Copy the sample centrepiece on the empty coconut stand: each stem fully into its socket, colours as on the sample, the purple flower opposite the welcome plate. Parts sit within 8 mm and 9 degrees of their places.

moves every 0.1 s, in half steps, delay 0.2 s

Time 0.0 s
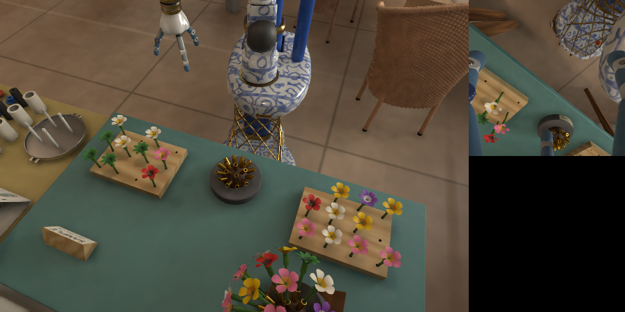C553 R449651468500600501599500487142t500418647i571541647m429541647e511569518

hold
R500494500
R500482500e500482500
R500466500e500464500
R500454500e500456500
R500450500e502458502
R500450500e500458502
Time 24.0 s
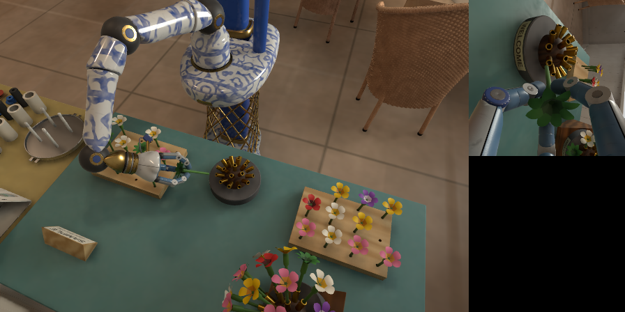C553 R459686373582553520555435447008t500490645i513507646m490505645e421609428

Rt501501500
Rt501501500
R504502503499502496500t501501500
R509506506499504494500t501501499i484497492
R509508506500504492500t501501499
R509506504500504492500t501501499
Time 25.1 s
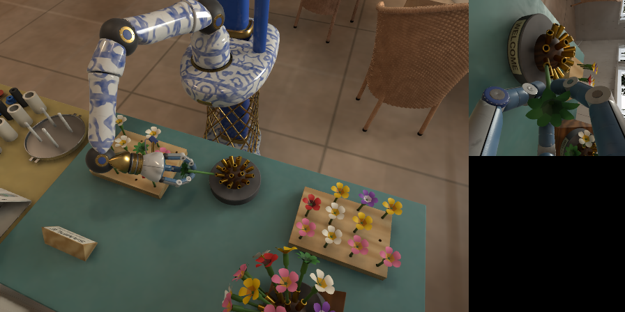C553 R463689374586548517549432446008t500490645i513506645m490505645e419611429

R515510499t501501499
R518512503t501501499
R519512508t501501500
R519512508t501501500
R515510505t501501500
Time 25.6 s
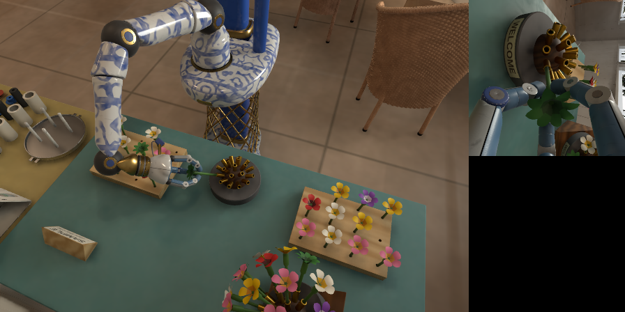C553 R468692374586548517549432446008t500489645i513506645m490505645e420612428

R510506502t501501499
Rt501501499
Rt501501499
Rt501501500
Rt501501500i489497495m508499497
R502506500i496499499m503500499
R500508500t500499500i500501500m500501500
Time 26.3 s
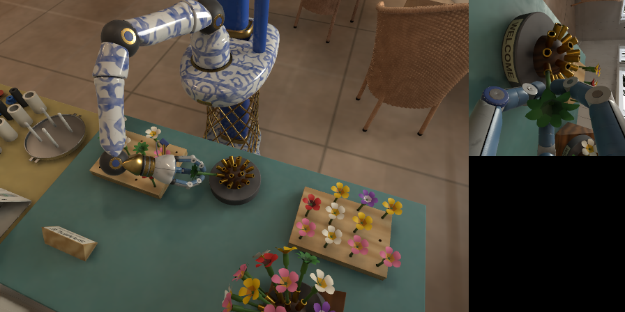C553 R469693375586548517549431446008t500490645i513506645m490505645e420612428

Ri500501500m499501500
Rt500498500i501501500m499501500
R500500500t500497500m498501500
Rt500493500i504503500m494503500
Rt500487501i511507500m489507501
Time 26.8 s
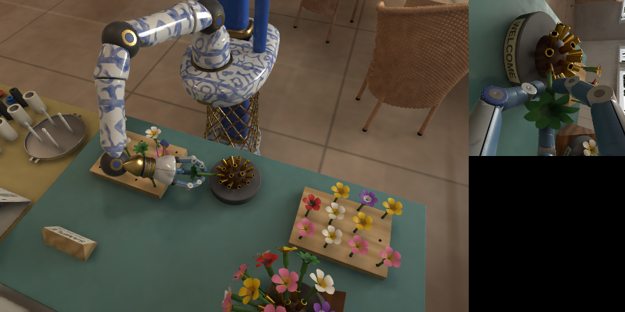C553 R469694375586548517549432446013t500488645i515508646m488506645e420612428

Rt500482501i515509500m485509501
Rt500482501i514509500m485510501
Rt500488501i509506501
hold
hold
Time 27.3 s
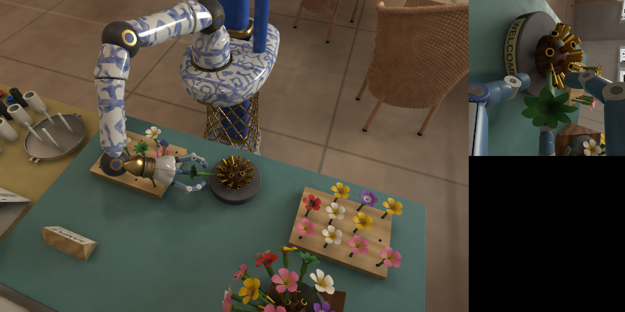C553 R469694375586548517549432446053t500465646i531517646m471517646e420612428

Rt500499500
Rm499500500
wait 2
R486492497t500498500i502501500m498501500
R469480494
R446464494498500502500
R432448495495500505500
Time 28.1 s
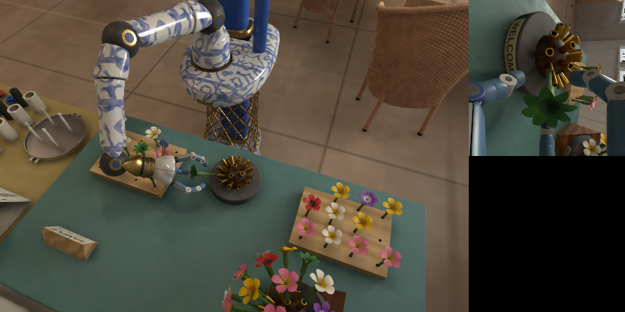C553 R467693374586548517549432446060t500462647i533519647m467519646e420612428

R433432508491496513500
R441424519488494520500
R446426526485492524500
R445432530485490526500
R445440530485488528500e521418539
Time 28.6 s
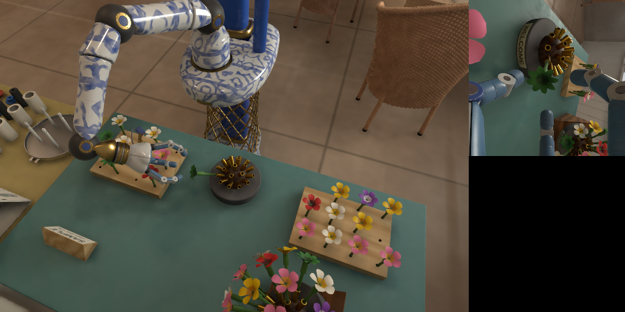C553 R450677376579559514558434452062t500461647i534519647m466519646e418596436

R445448532484488530500
R445458532484488530500
R445468534486486530500
R445478534486486530500
R445486532486486530500
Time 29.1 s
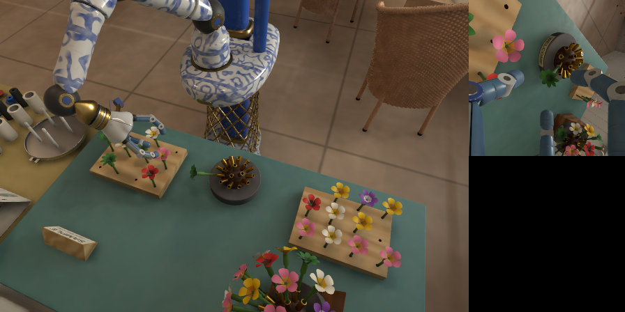C553 R435664385560579511578446469062t500461647i534519647m466519646e424577448

R447496533488486532500
R447504533490486533500
R447514533490484533500
R447526533490484531500
R449538533490486531500
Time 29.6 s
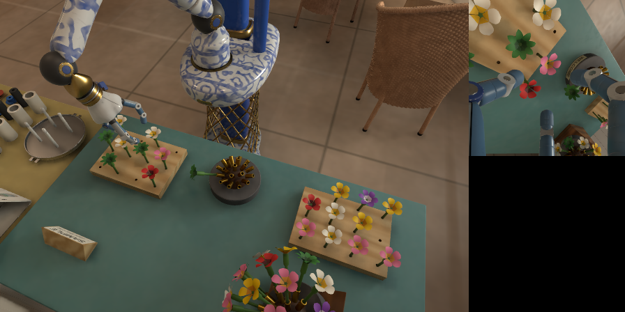C553 R419663393534594506593467485062t500461647i534519647m466519646e429567457

R449546533492486531500
R454554530492486531500
R461560525493488527500
R474550517497492518500
R486536510498496510500
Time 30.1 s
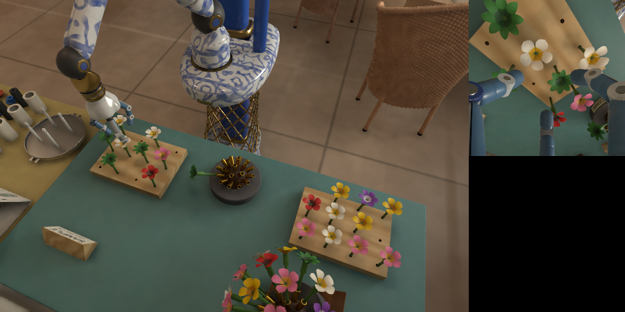C553 R405676402507600501600493501062t500461647i534519647m466519646e431564460

R493520503499498506500
R498506502
hold
hold
R502512500
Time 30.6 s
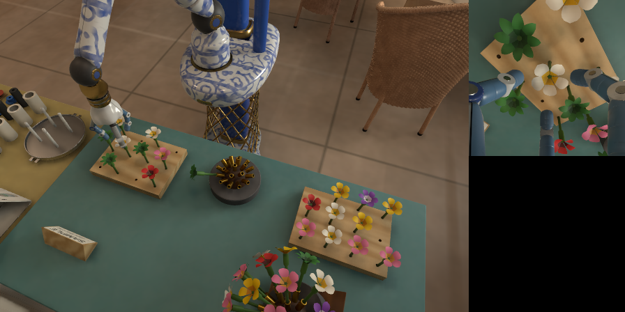C553 R402682404500600500600500504062t500461647i534519647m466519646e430565458

R502528502
R502538502
R502540500t500503500i497499500m502499500
R500536500t500508500i492496500m507496500
R498532500t500512500i489494500m510494500
